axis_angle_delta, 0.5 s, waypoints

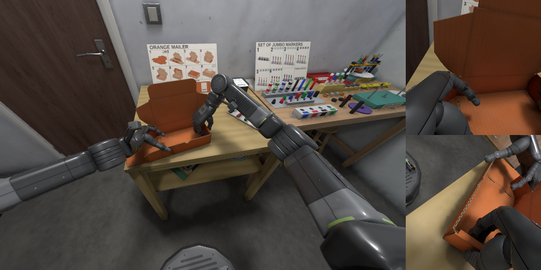R 587 -135 831, 4 -17 -98, -21 96 -18, 3, tips 15 35 123, 22 54 123, 6 54 122, -10 46 60, -21 41 52. L 564 53 850, 22 -71 -67, -97 -25 -5, 96, tips 29 30 113, 21 -65 126, 3 -127 121, -15 -129 111, -36 -119 90. Base. Head -12 36. Camera 157 -18 1267, 68 -17 -71, -21 -98 3

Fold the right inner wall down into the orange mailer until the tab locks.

right position: 0.1 -0.5 -0.7; rotation: 0.97 0.23 -0.02 17.3; gripper: 0.0; thumb: 0.1 1.9 -0.7; index: 0.1 0.1 0.0; middle: 0.0 0.0 0.0; ring: 0.0 -0.1 -0.1; little: 0.0 0.1 -0.2
left position: 0.0 0.1 -1.3; rotation: 0.48 -0.88 0.07 2.2; thumb: -2.2 -0.3 0.1; index: 0.0 -0.1 0.0; middle: 0.1 0.7 0.4; ring: 0.0 0.0 0.1; little: 0.0 0.0 0.0
base: 0.0 0.0 0.0
head: 0.1 0.0
